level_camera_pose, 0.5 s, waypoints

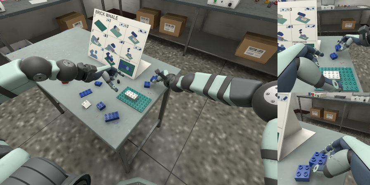R 89 479 507, -62 70 35, 49 0 87, 17, tips 13 19 104, 13 59 106, 5 37 56, -8 35 50. L -82 379 383, 70 70 -15, -21 0 -98, 53, tips 12 5 104, 13 -84 105, 5 -37 62, -9 -34 55. Base. Camera 1331, 0 76 65, 100 0 0
R522620377438570535549500587017t500500500i500500500m500500500r500500500 L480595346570570485479500402053t500500500i500500500m500500500r500500500 B500500500

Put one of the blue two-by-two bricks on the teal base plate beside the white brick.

R504615350440569540556500583002t500506499i500494499 L479595346570570485479500402052i499500500
